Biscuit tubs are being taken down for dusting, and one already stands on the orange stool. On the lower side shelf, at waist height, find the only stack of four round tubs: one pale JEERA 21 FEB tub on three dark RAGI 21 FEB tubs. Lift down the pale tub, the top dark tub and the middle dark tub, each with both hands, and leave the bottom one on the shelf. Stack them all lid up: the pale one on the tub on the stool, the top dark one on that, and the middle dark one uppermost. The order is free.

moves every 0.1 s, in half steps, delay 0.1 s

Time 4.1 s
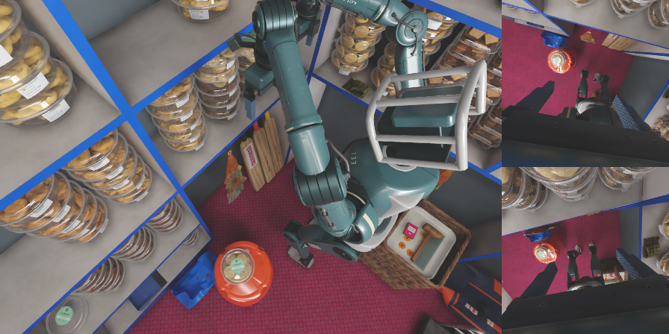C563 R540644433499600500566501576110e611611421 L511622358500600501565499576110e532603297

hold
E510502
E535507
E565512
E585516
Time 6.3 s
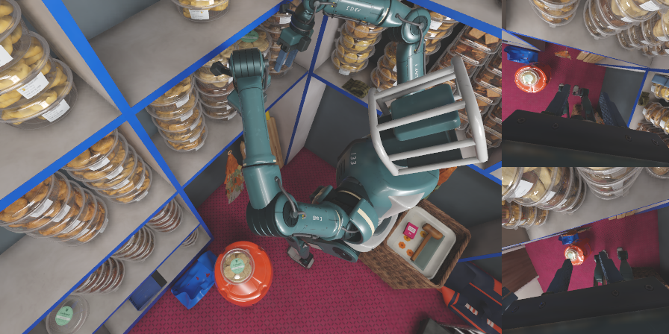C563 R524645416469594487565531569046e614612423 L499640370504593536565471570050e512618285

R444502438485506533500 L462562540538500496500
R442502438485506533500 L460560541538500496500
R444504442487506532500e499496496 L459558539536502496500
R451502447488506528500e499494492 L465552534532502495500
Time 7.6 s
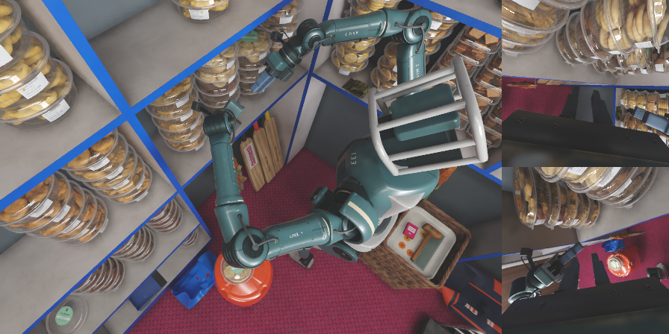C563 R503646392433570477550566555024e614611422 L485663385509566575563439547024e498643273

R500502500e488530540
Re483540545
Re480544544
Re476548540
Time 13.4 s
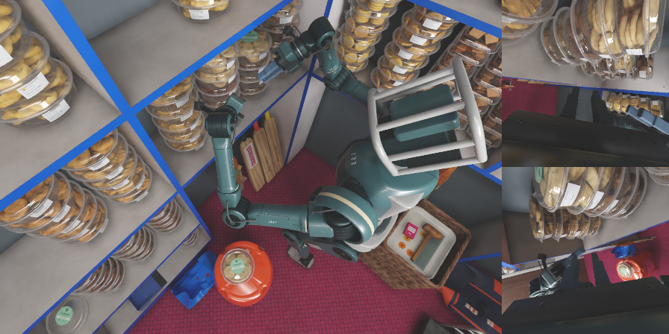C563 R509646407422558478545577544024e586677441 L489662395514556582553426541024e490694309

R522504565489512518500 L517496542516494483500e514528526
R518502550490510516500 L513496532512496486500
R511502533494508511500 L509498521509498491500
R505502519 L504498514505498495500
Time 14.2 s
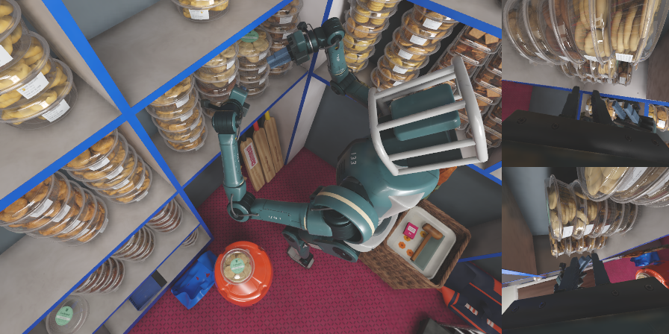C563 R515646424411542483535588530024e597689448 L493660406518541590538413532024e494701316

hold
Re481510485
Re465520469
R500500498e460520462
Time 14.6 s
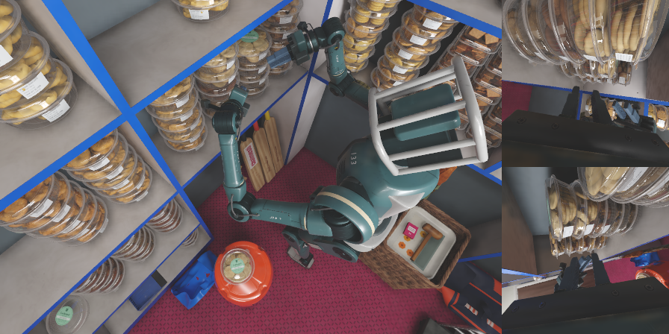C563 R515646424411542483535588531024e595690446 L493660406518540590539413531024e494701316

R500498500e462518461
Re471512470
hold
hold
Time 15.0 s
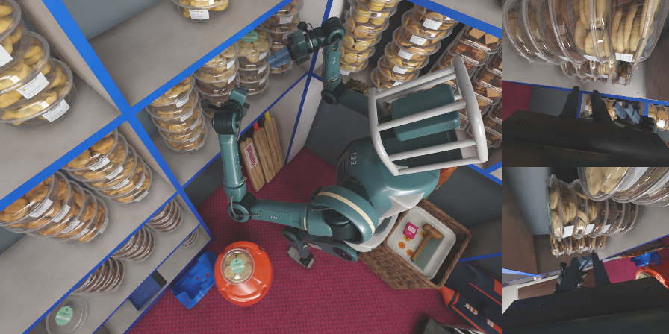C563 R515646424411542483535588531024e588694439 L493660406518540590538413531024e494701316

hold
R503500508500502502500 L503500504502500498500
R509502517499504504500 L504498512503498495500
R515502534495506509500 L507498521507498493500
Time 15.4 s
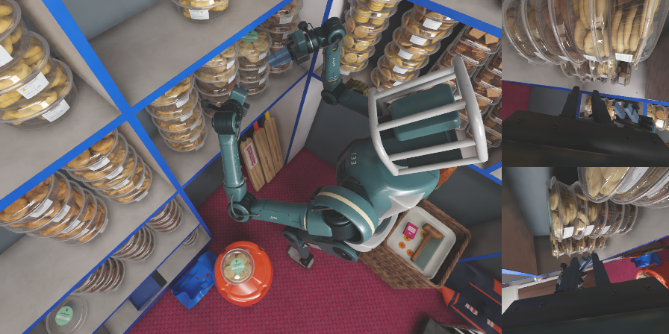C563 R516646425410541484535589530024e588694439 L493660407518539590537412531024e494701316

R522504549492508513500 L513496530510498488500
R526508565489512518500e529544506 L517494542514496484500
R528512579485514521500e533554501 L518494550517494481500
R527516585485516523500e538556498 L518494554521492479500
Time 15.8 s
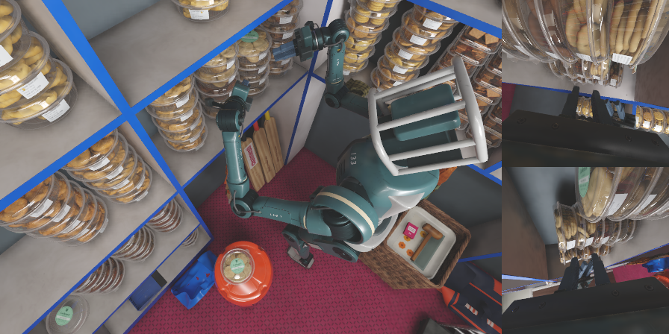C563 R521647438405529488527594521024e593701441 L496659414519529594528407524024e496704320

R525520583486518524500e537558492 L521494555521492479500
R522524580486518524500e532558485 L520494554521494479500
R518526576487516522500e527552480 L518494550519494479500
R512526565489514518500e519542479 L515494542515494481500
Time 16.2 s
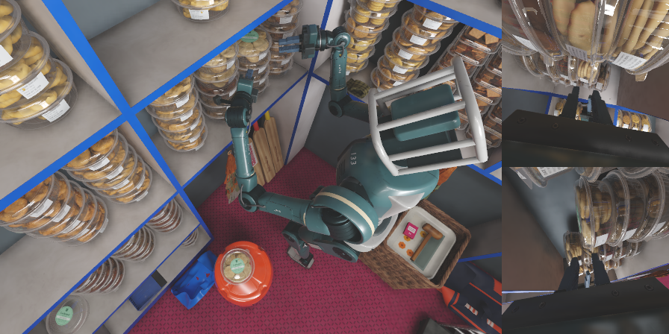C563 R526652456401511499511599508024e601714439 L501658427518511598511401510024e503711328

R508524549490512516500 L511496535514496486500
R505516534494508511500 L508498523511498490500
R501510520495504507500 L504498514505498495500
R501504508 L503498506
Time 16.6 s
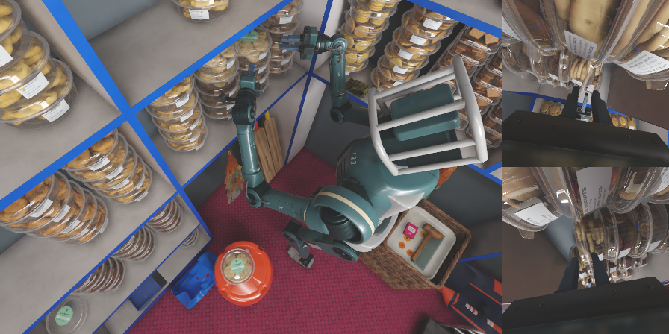C563 R528657466400501506501600501024e605722435 L503657433516501599501400501024e508715333

hold
L500500500
hold
R498500500
R490500502
R482500503
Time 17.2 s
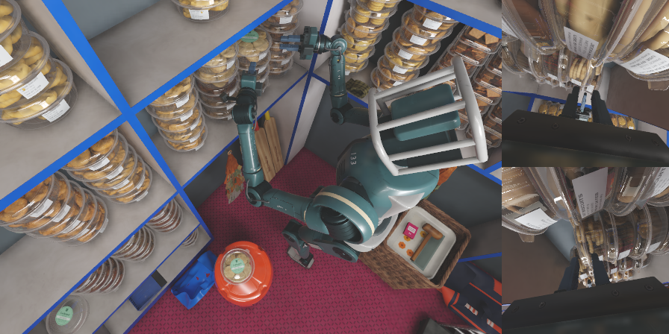C563 R528657467400500507500600500024e605722434 L504657434516501599500400501024e509715334

R473502506
R467504507
R469502507
R478502503e485494494
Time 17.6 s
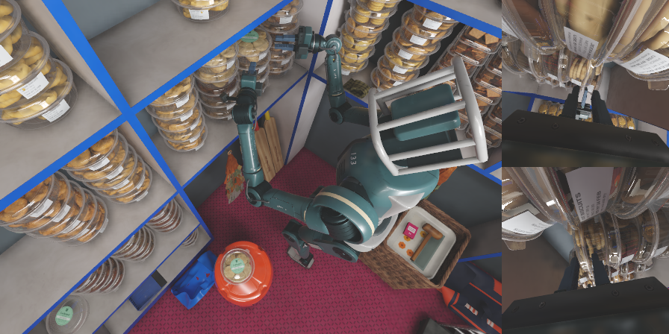C563 R523658468400500506500600500024e603721434 L504657434516501599500400501024e509715334

R486502502
R488500504
hold
R498500500
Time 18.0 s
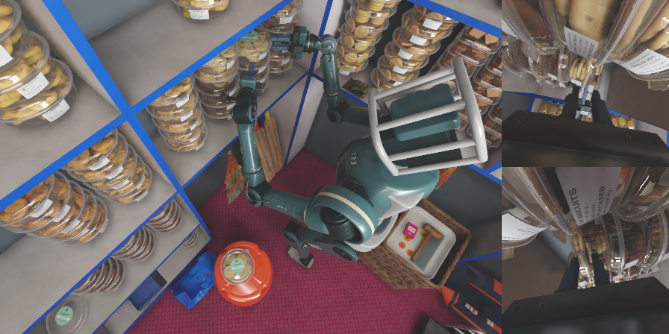C563 R519658469400500506500600500024e600720434 L503657434516501599500400501024e509715334

R500500500500502500476
hold
hold
hold
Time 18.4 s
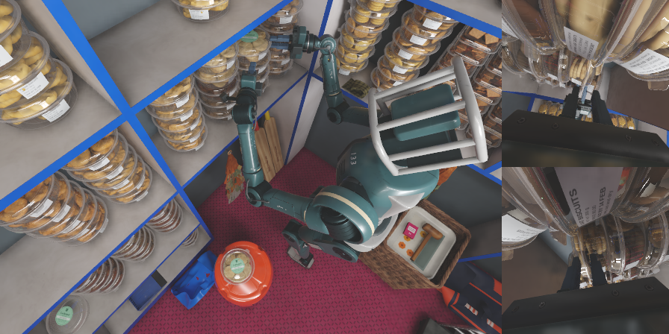C563 R518658469400500507500600500014e600720433 L503657434516501599500400501024e509715334

hold
hold
hold
hold
R502500498502496500500 L501500506
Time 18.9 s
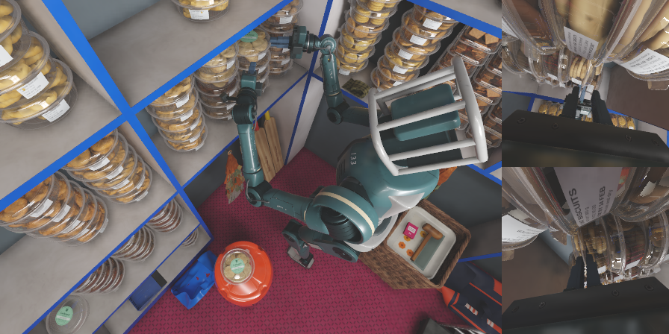C563 R518658469400500507500600499006e600720433 L504657434516501599500400501024e509715334

R508500497502494500500 L504500510502500498500
R516500496502490500500 L506500513
R523498492502484500500 L506500513
R527498490502480500500 L504500512
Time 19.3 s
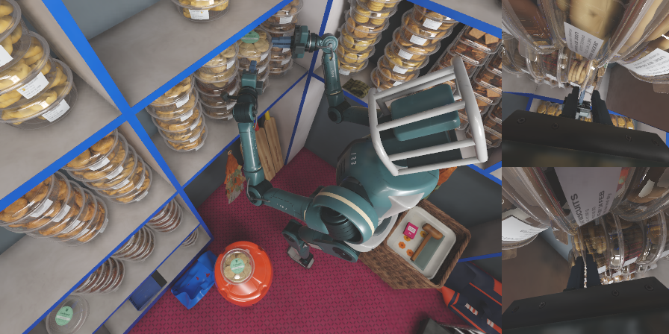C563 R521658468400500501500600499006e601720434 L504657436515500599499400500024e510715335

R531496489504480499500 L504500512
R528496488502482500500 L504500512500502500500
R522496488500484500500 L506500511
R515498490500488500500 L506498511
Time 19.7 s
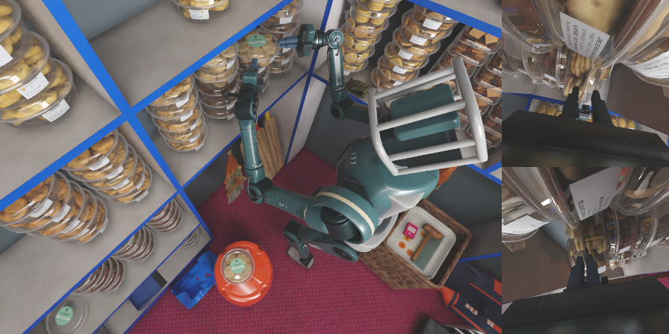C563 R527657466401501486501600500006e605719438 L505657439516500599499400500024e510714336

R509498495500494502500e498498498 L504498514
R506498497e495500497 L504500510
Re498500498 L503502506
R499498496
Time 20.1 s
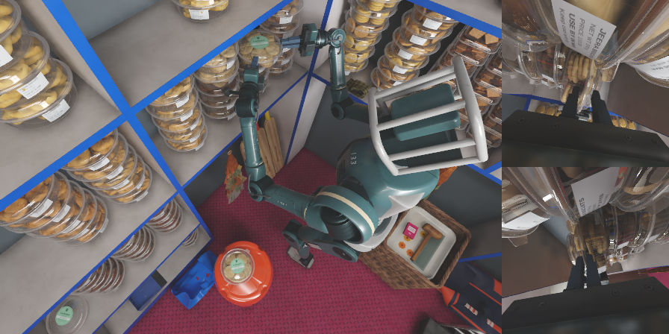C563 R529657465401500483500600500006e605718438 L506657441516500599499400500023e511713338

hold
L503502504500500500477
hold
R497500496500496500500
L502498502
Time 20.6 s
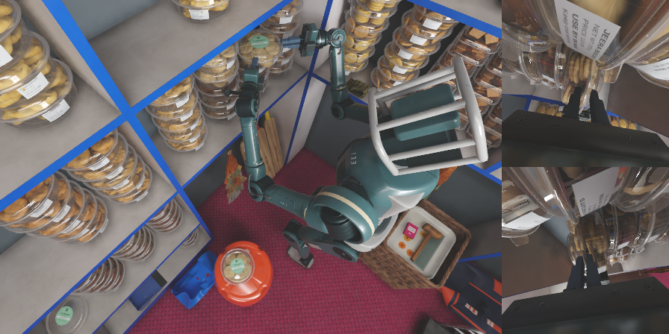C563 R529657465401500483500600500006e605718438 L506657441516500599499400500013e511713338

R497498494
hold
hold
R499496492 L504496501e505500507
R499490492 L506492501
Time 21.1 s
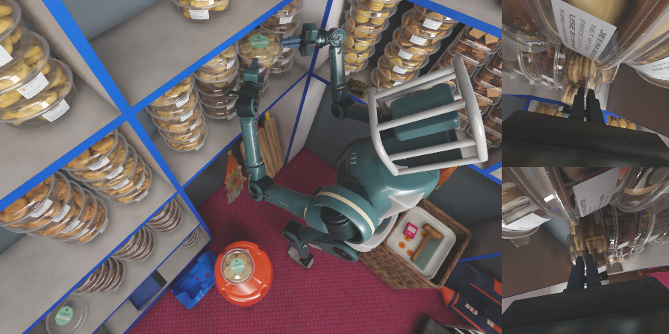C563 R529657465401500483500600500006e605718438 L506657441516500599500400500006e511713338

R501488492 L506488501
R501488492 L506488499
R499492492
hold
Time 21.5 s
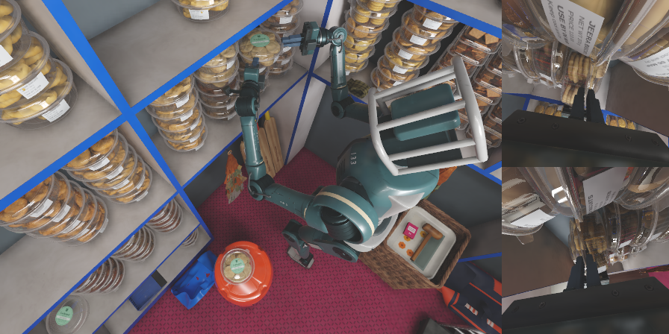C563 R529655465401500483500600500006e605717439 L506655441516500599499400500006e511713339

hold
R499490494 L506490499
R501482492502492502500 L510482496502496502500
R502470490502488502500 L515470492502492502500
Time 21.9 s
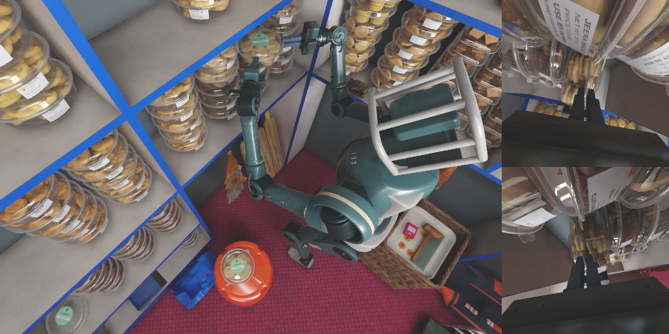C563 R529654465402500483501600500006e605717439 L506654440516500599499400500006e511712339

R504462485500488500500 L518460485500492500500
R508452474500488500500e484466513 L520450475500492500500
R514446459e483470509 L525444464500494500500
R523442440e486478504 L528440447502500502500
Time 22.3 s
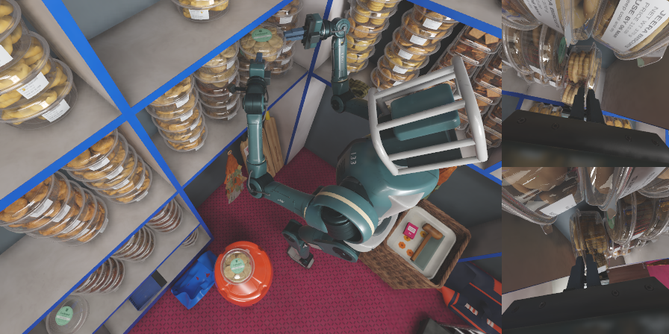C563 R531647462403500476500600500006e603711442 L510647437509500600499400500006e510710340

R528444421502502502500e488484502 L528442433502506502500
R528452409502508502500e490492498 L525450423502510500500
R527464403502512500500e485492494 L522460422500514500500
R525474401502514500500 L518470420500518500500
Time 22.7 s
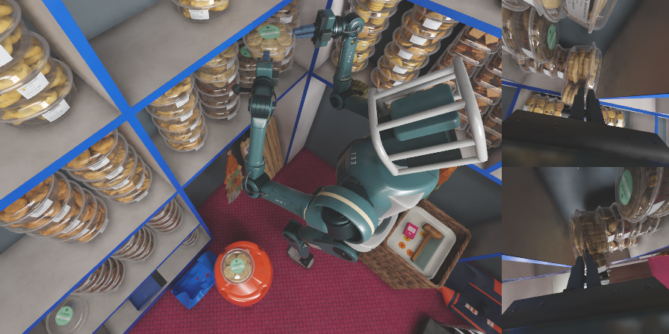C563 R537635447402500479500600500006e601707443 L515635423512500599500400500006e506705338

R523482397502514502500 L514478419502518500500e484496476
R516486396502516502500 L509484418502518500500e486502474
R512492395502514502500 L505490416500518500500e485504468
R500498395502510502500 L496496412500514500500e486510464
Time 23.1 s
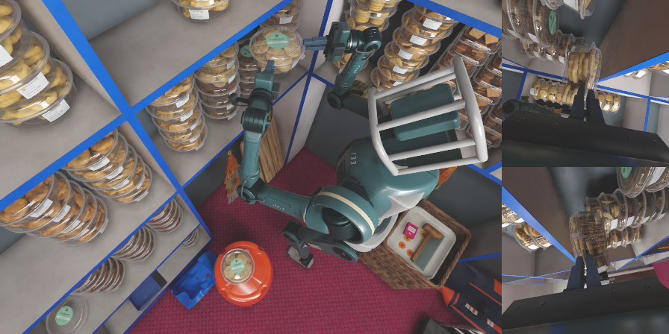C563 R542630426400500493500600499006e597704442 L517631405526500597500400500006e501704332

R488506395502506500500e473466496 L486504407500510500500
R469518402502498500500e481480493 L473516407500502500500
R452528412502490500500e476506475 L464526410502494500500
R438542427502482500500e482540464 L455540418500486500500
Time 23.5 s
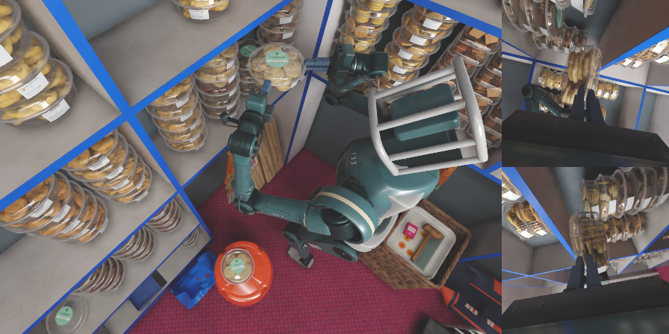C563 R540632404400500500500600499006e590698440 L513632384532500595500400500006e498707322

R430552438502476500500e499560466 L450550425500482500500
R429562446502474500500e511568466 L451560433500480500500
R432570450502476500500e519568467 L454568438500478500500
R434578454502476500500e526566470 L459576442500480500500
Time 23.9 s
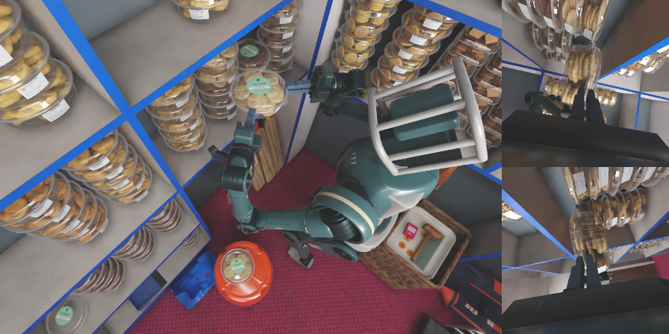C563 R525643390401500486500600499006e589709432 L502643367519500598500400500006e501718307

R440580453502478500500e526558472 L461580445500480500500
R446584454502480500500e526552474 L465582447500482498500
R450584451502482500500e523548468 L469584446500484500500
R454586449504482499500e520546460 L473586443500484500500
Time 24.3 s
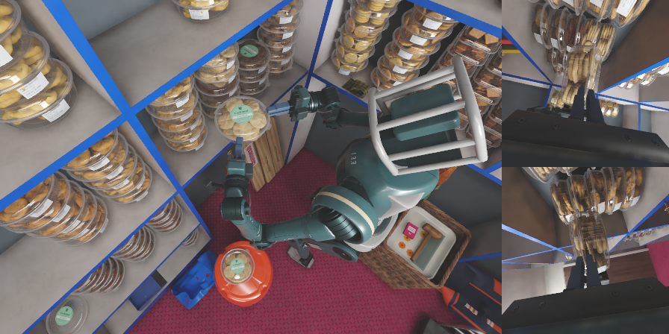C563 R512660381404500471500600499006e595723426 L492660354504500600500400500006e513732297

R457586446504484499500 L477586443500486500500
R461586443502486502500 L479586443500488500500
R463584441502486502500 L481584440500488500500
R466582438502486500500 L482582438500488500500
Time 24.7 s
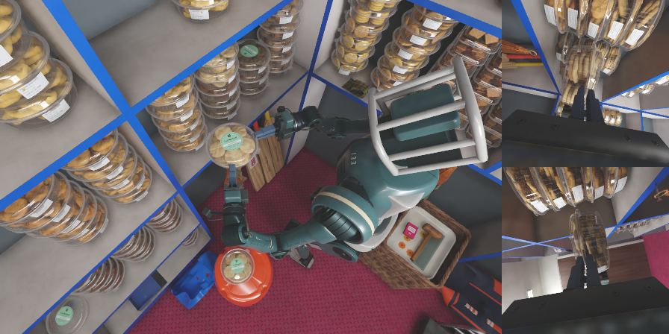C563 R503679370408500460500600499006e600732418 L486679341493499600500400499006e530743291

R468582436502488500500 L484582436500490498500e561522491
R471580434502488500500 L486580433500490500500e556516493
R471580432502488500500 L490578433500490500500e551512490
R475578429502488502500 L491576431500490500500e547510487
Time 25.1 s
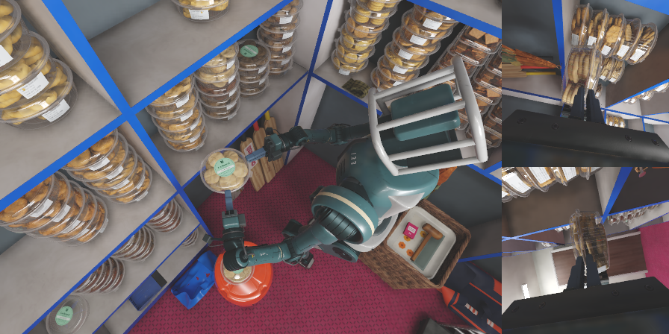C563 R496697356412500452500600499006e601736412 L481697326484499599500400499006e544748288

R477576429502488502500 L493576428500490500500e540506486
R478574424502488500500 L497572426500490500500e546502469
R480570422502486500500 L500568423500488500500e548498454
R486564421502486502500 L506562420498488500500
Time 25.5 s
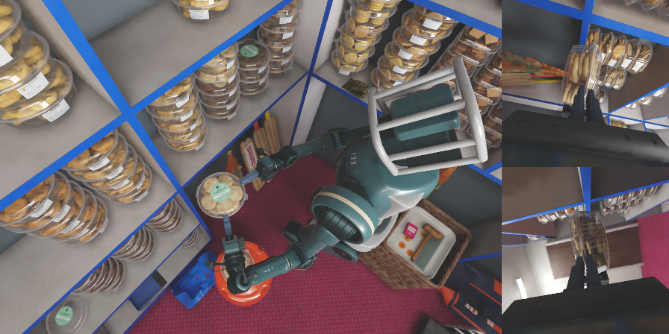C563 R491714341417500444500600499006e599736407 L479714310475499597500400499006e553750283

R492556420504486501500 L512554421498488500500
R498542421504484501500 L522540422500486500500
R504526422504482501500 L530526422500484500500
R509510428502480502500 L537508427500482500500
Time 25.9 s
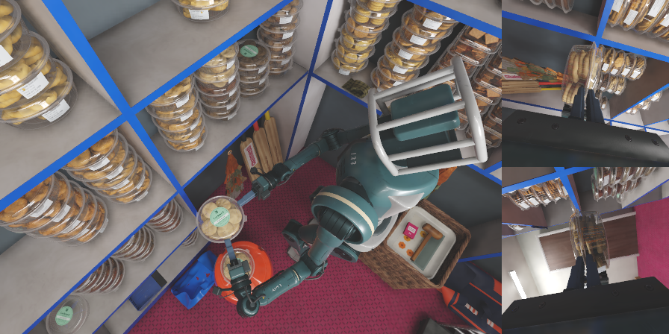C563 R489726323424500435500600499006e591731405 L481726291465500594500400500006e562749277

R512496433502480502500 L541492435500482500500
R513484441504482501500 L539480441500482500500
R514478447504482501500 L540474447500484500500
R511474452502484502500 L535470454500484500500
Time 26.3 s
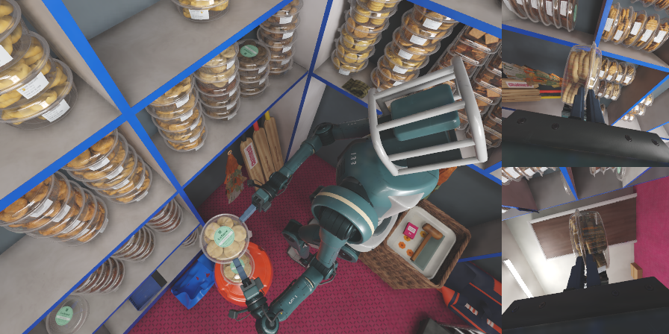C563 R492726309434500424501600499006e580720405 L488726276451500587500400500006e571748274

R506474459502486502500 L530470461500486500500
R503480469504490501500 L522476472500490502500e510498498
R499486482505494503500 L514482484500494502500
hold
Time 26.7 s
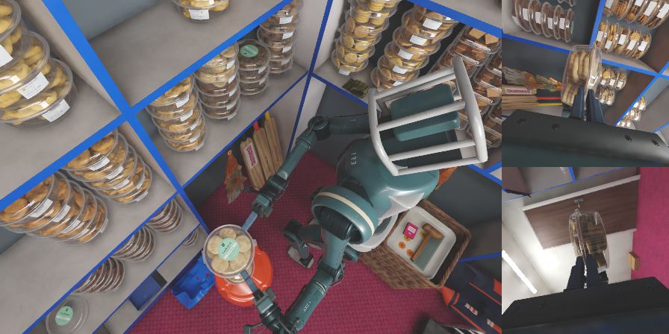C563 R495721299444500417501600499006e572707403 L495721267441500581500400500006e576747273

L502494500
R498500500502502502500
hold
hold
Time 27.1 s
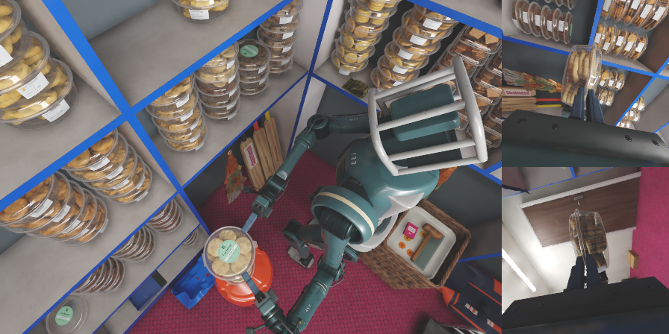C563 R495720298445500416501600500006e571705403 L495721266440500580500400500006e576747273

Le518490485
Le538480472
L502496502e543476465
Le541474463
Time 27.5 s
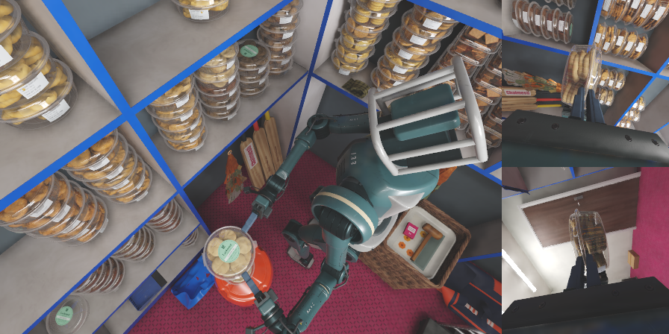C563 R495720299445500416501600499006e571705403 L495720266440500580500400500006e580745270

Le532476469
hold
hold
hold
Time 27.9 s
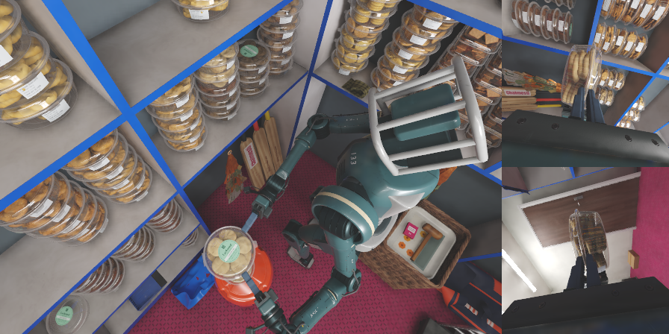C563 R495720298445500417501600499006e571705403 L495720266440500580500400500006e587741265

R496502501e504510497 L502498502
R498508500e504516497 L502504502e501506496
R498514500e502520498 L502512502e501512496
R496520501e502524498 L502518502e500520498
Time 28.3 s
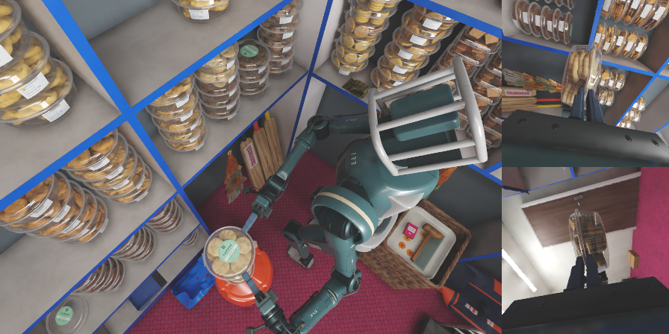C563 R495721298445500416501600499006e571707403 L495721266440500580500400500006e587741265

R496526501e500530498 L500522502e498528498
R496532501e502536498 L500528502e498534498
R498538500e502542498 L502534502e498538498
R498544500e502544498 L502540502e498540500
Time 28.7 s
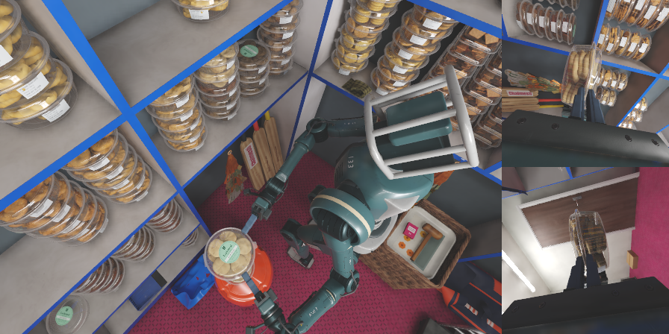C563 R495727299445500416501600499006e571712403 L495727266440500580500400500006e587747264

R498548500e501546496 L502546502e498542502
R498548498e501544496 L502546500e498542502
R498546498e501544496 L502542500e498540500
R498540500e502544498 L502538502e500538498
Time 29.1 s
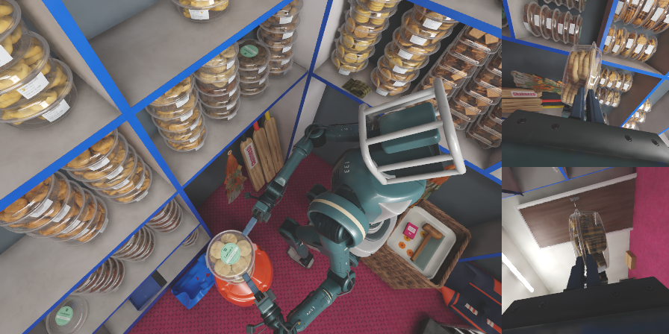C563 R495737298445500416501600499006e571722402 L495737266440500580500400500006e587756265

R498540500e502544498 L502536502e500538498
R498540500e502542498 L502536502e498540498
R498538500e500542498 L502534502e498540498
R496538501e502544498 L502536502e500540498
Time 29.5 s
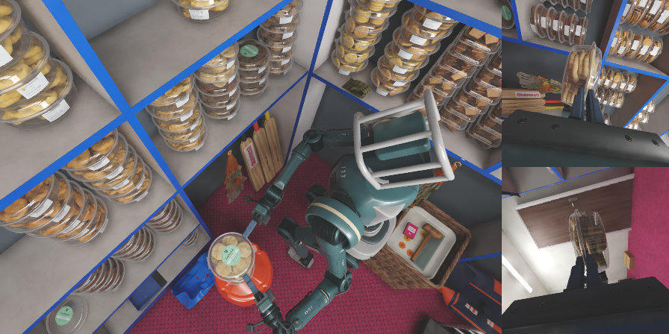C563 R495746298445500416501600499006e571731402 L495746266440500580500400500006e587765265

R496540501e502544498 L502538502e500540498
R498540500e502544498 L502538502e498540498
R498538500e502544498 L502534502e497538496
R498540498e502544498 L502538500e498538498
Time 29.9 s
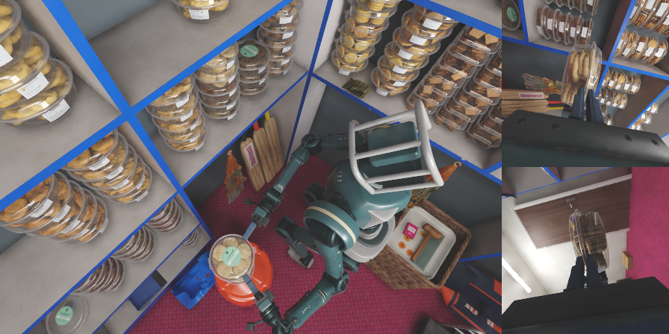C563 R495755299445500416501600499006e571739402 L495755266440500580500400500006e587774265

R498540498e502544498 L502538500e498540498
R498540500e502544498 L502536502e498540498
R498538500e502542500 L502534502e500538498
R498538500e502542498 L500536502e500538498
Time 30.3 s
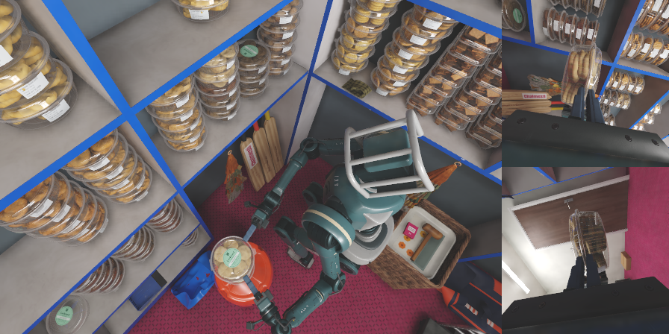C563 R495764298445500416501600499006e571748402 L495764266440500580500400500006e587783265

R496538501e502542498 L500536502e498538498
R498538500e502542498 L502536502e498538498
R498538500e500542498 L502536502e500538498
R498538498e502542498 L502536500e500540498
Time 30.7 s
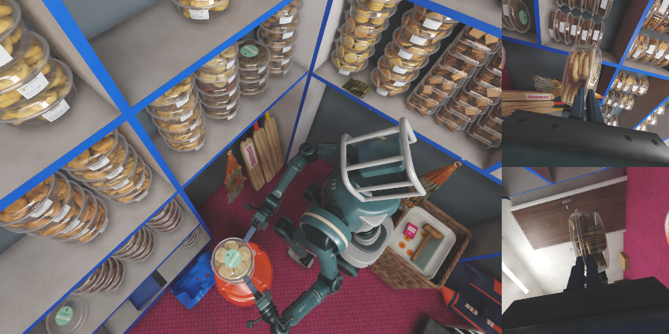C563 R495772299445500416501600499006e571757402 L495773266440500580500400500006e587791265

R498538498e500542498 L502536500e497540496
R498542500e502546498 L502538502e498540498
R498540500e502544498 L502538502e500540498
R498542500e502544498 L502538502e498540498
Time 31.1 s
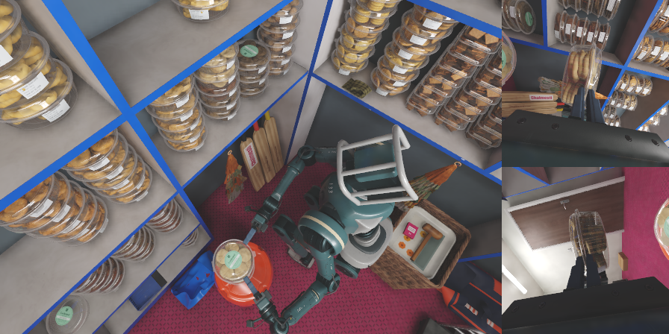C563 R495781298445500416501600499006e571766402 L495782266440500580500400500006e587800265

R498540500e502544498 L502536502e498540498
R498540500e502544498 L502538502e498540498
R498540500e502544498 L500538502e498540498
R496538499e502542498 L500536500e499538496
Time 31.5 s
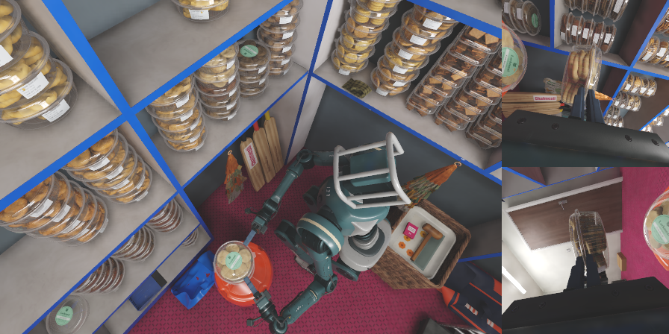C563 R495790299445500416501600499006e571775402 L495790266440500580500400500006e587809265

R498538498e500542498 L502534500e499538496
R498542500e502544498 L502538502e500540500
R498540500e502544498 L502538502e498540500
R498540500e502542498 L502538502e498540498
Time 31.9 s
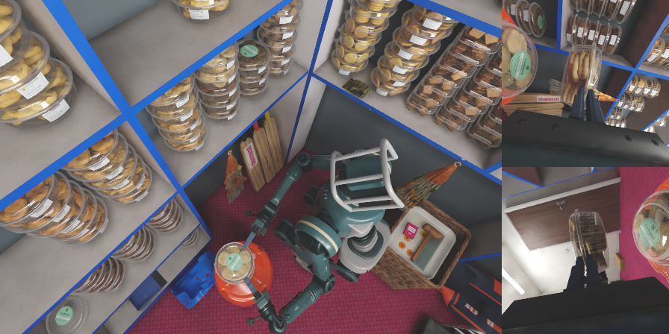C563 R495799298445500416501600499006e571784402 L495799266440500580500400500006e587818265

R498538500e502544498 L502536502e500540498
R498540500e502544498 L502538502e500540498
R498542498e502544498 L502538500e498540498
R498540498e502544498 L500538500e498540498
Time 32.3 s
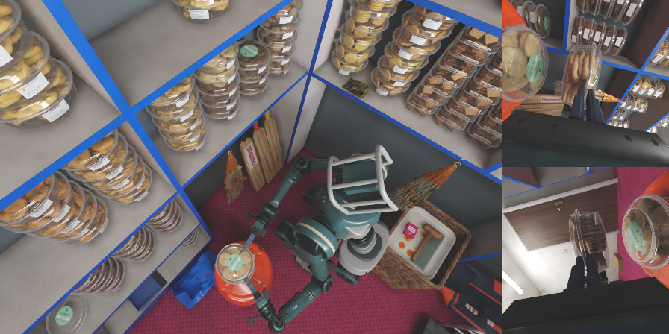C563 R495808299445500416501600499006e571793402 L495808266440500580500400500006e587827265

R498538500e502542498 L500534502e497538496
R498534500e500540500 L502530502e499538496
R498528500e500540500 L502526502e499538494
R498520500e500530500 L502518502e499528496
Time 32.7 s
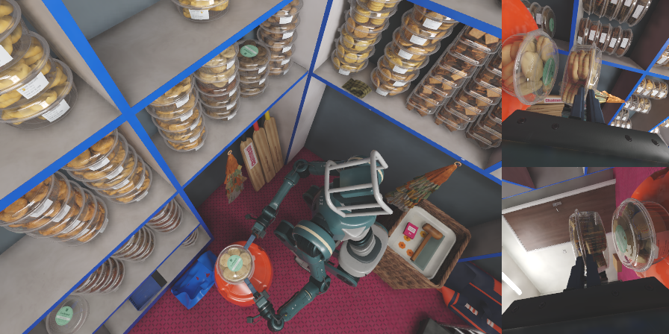C563 R495816299445500417501600499006e571801402 L495816266440500580500400500006e587836265

R498514498e500518498 L500512500e497516496
R496508499e501510496 L500506500
hold
L502498502
